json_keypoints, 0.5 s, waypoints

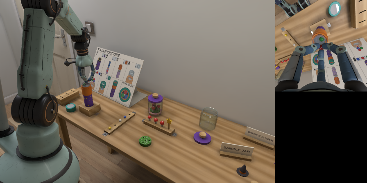R 357 200 209, 0 0 -100, 81 59 0, 9, tips 0 -12 147, 10 6 146, -12 7 147. Base. Camera -307 -690 745, 68 54 -50, 61 -79 -2
{"arm": {"points": [357.5, 200.0, 328.7, 345.3, 191.4, 208.7, 369.0, 208.6, 208.6], "thumb": [0.0, -12.5, 146.7], "index": [10.5, 5.7, 146.2], "middle": [-11.5, 7.0, 146.8]}, "base": [0.0, 0.0, 0.000]}

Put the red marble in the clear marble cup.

{"arm": {"points": [357.5, 200.0, 328.7, 338.8, 186.7, 208.7, 375.5, 213.3, 208.6], "thumb": [0.0, -23.6, 146.1], "index": [19.4, 11.3, 145.7], "middle": [-20.5, 11.9, 146.4]}, "base": [-0.2, 0.1, 0.000]}
